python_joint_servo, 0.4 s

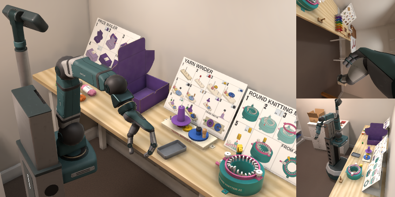R joints 83 -1 84 48 -48, 107 -532 397, -41 -38 -83, 69 -73 0, 38, tips 15 21 124, 21 73 125, 4 73 125. Torso joints 478. Base. Camera -463 -1540 1313, 44 73 -52, 86 -51 0
arm.servo_j([1.455, -0.012, 1.470, 0.837, -0.843])
arm.gripper.move(0.038)
arm.move_thumb(0.015, 0.021, 0.124)
arm.move_index(0.021, 0.073, 0.125)
arm.move_middle(0.004, 0.073, 0.125)
torso.move(0.478)
base.move(0.000, 0.000, 0.000)

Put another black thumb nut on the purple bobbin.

arm.servo_j([1.453, -0.012, 1.470, 0.837, -0.842])
arm.move_thumb(0.015, 0.020, 0.124)
base.move(0.000, 0.000, 0.249)
